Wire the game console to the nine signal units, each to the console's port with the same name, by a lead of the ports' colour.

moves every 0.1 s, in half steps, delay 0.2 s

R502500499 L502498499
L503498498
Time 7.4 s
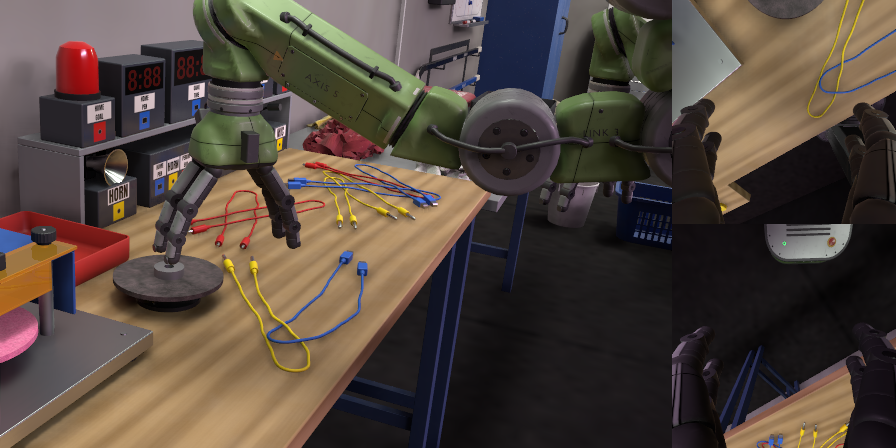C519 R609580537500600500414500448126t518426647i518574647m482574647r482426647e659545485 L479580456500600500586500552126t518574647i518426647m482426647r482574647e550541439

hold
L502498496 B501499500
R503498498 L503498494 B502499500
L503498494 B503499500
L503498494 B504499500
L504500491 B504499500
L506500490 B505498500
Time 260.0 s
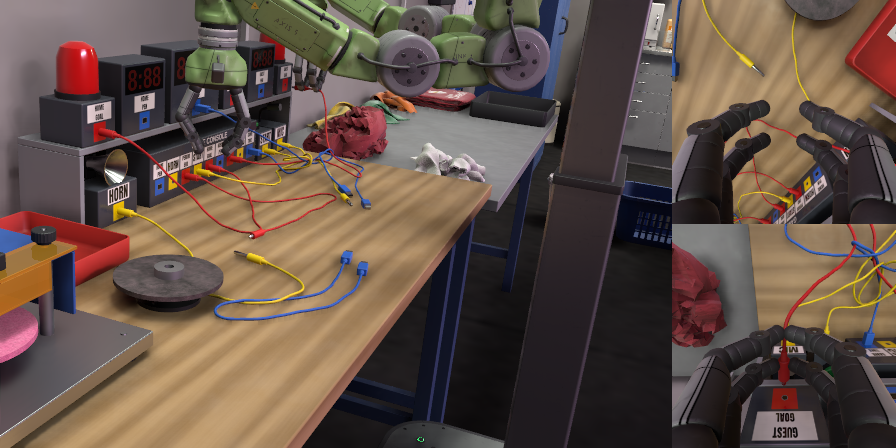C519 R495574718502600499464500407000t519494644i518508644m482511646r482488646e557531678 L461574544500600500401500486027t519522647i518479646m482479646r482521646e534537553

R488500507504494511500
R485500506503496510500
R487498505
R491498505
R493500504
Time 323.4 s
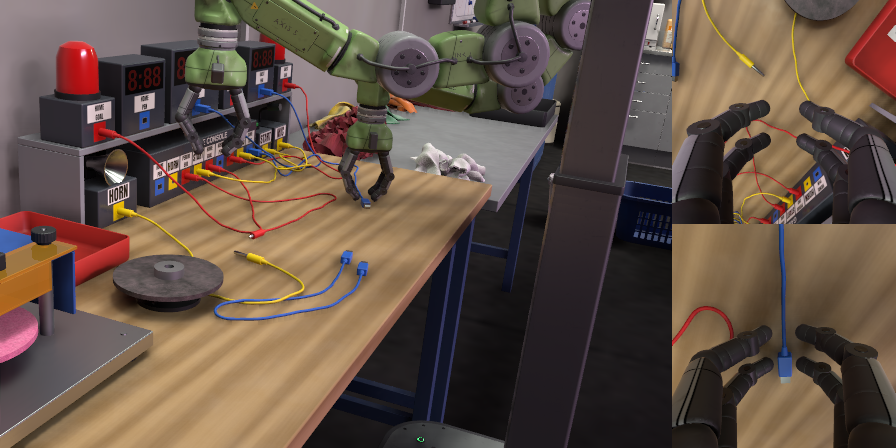C519 R528614630500600501599500512018t518483647i518517647m482518647r482483647e603556649 L461574544500600500401500486027t519522647i518479646m482479646r482521646e533537553

R504512502t500501500i500499500m500499500r500502500
R505514501502500499500t500505498i500492497m500491497r500508497
Rt500512494i500483492m500481492r500519492
Rt500518491i500474486m500472486r500528486
Rt500515492i500478488m500472486r500528486
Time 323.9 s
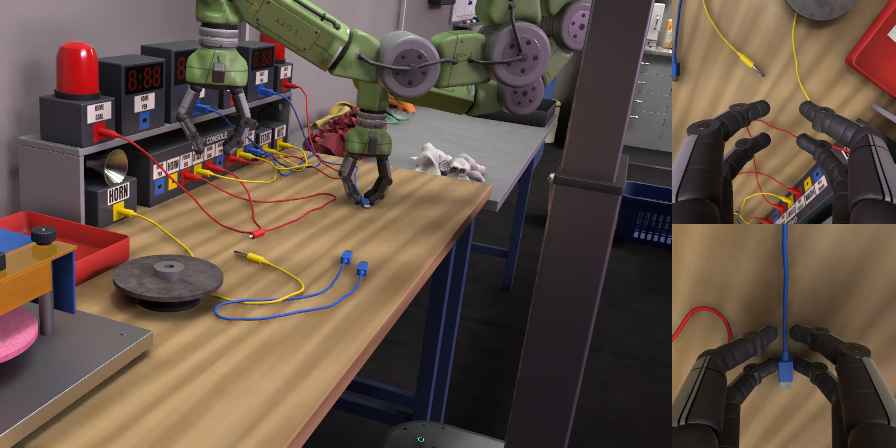C519 R528615630500600501599500512001t518491645i518508644m482515645r482487645e602556649 L461574544499600500401499486027t519522647i518479646m482479646r482521646e533537553

R506508503m500473487
R500490504
R491472505502504499500
R466458506501526502500t500514493m500473487
R449460507500550500500
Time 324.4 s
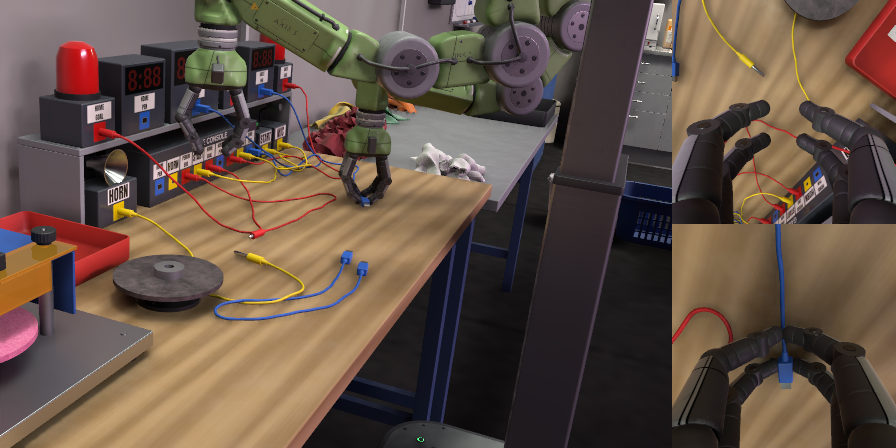C519 R527613630500600501599500511000t518492644i518506643m482514645r482488645e601555649 L461574544500600500401500486027t519522647i518479646m482479646r482521646e533537553

R442472509500568500500
R442482509500576500500m500472486r500528486
R443490510500578500500
R442492511501578502500
R444494512499578503500r500528485
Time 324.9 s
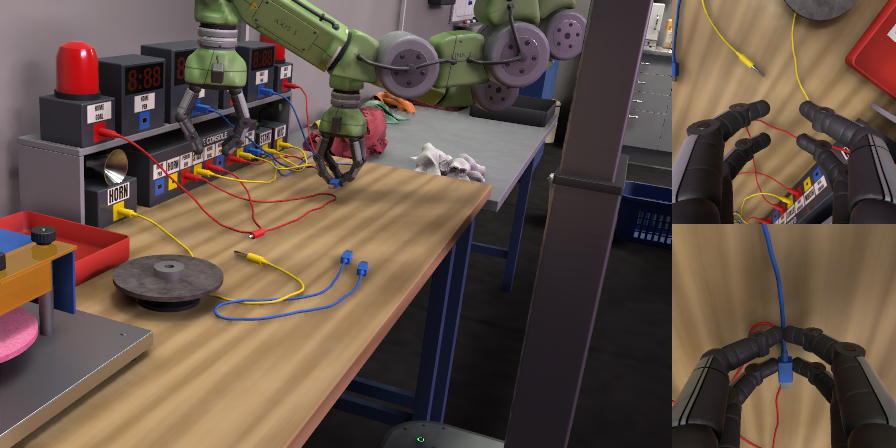C519 R511606633501600501588499452000t518493644i518506643m482514645r482488646e586555646 L461574544500600500401500486027t519522647i518479646m482479646r482521646e533537553

R444496512499578503500
R443500513499578503500
R443500513499578503500
R444500515499578503500
R445502516499578503500t500514493
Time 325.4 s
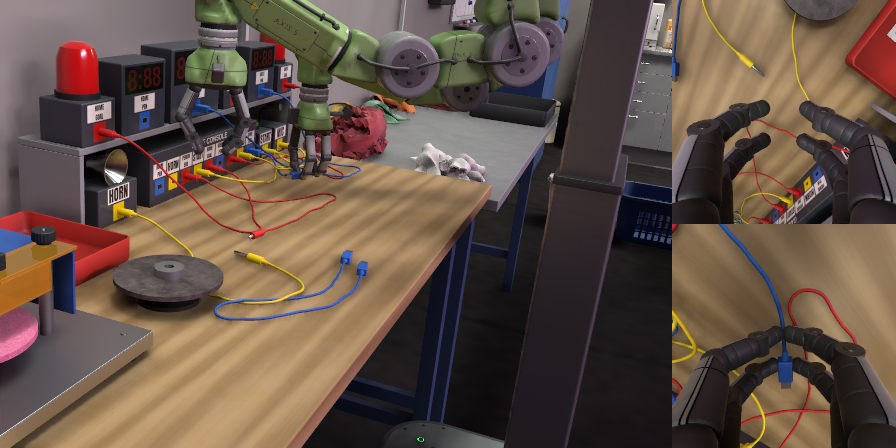C519 R495606636500600500532500405000t518493644i518506643m482514645r482488646e571556645 L461574544499600500401500486027t519522647i518479646m482479646r482521646e534537553

R445504516501578502500
R443504518501574502500
R431504520499552503500
R420506526499528503500
R434504525i500479488
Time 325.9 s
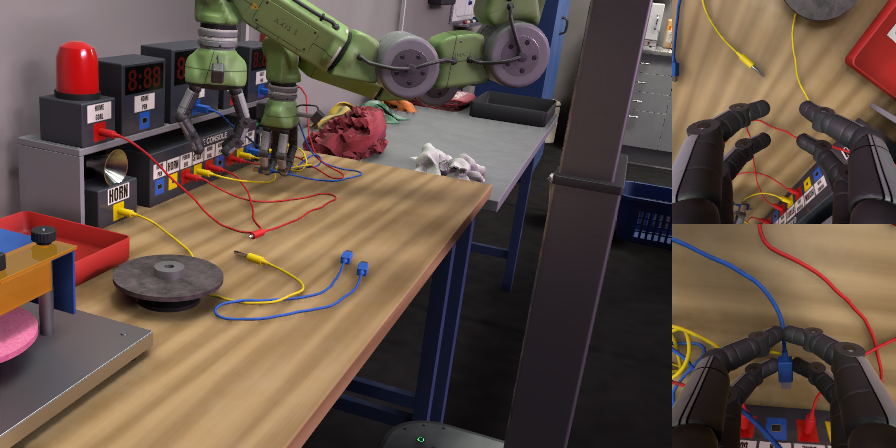C519 R478607641500600500468500405000t518493644i518506643m482514645r482488646e555553646 L461574544499600500401499486027t519522647i518479646m482479646r482521646e534537553

R456502517
R482500508
hold
hold
hold
